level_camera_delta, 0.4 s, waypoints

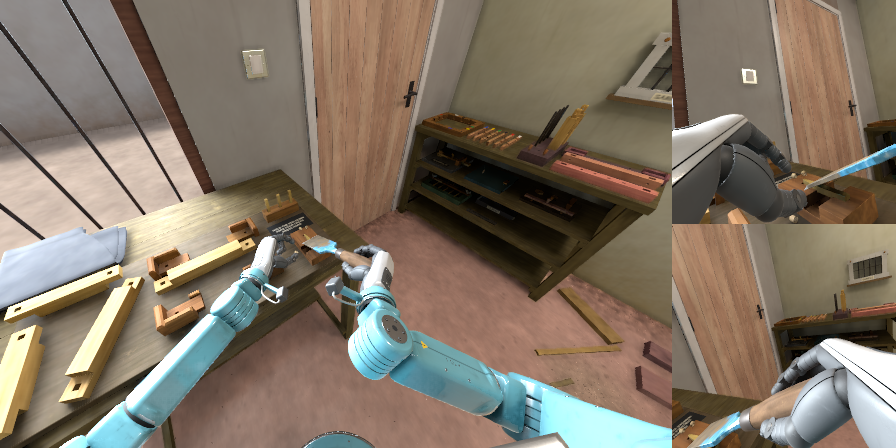R 43 406 322, -46 54 70, 76 -17 63, 25, tips 13 22 125, 22 61 124, 5 64 125. L -123 482 416, 50 60 62, 28 57 -77, 14, tips 15 -27 124, 15 -67 125, 7 -43 74. Base. Head -9 43. Camera 577, 0 68 73, 100 0 0

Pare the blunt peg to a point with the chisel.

R501504498501500500485t504524494i499488496m500491496 L505509511495494465499t500500500i500500500m500500500 B500500500
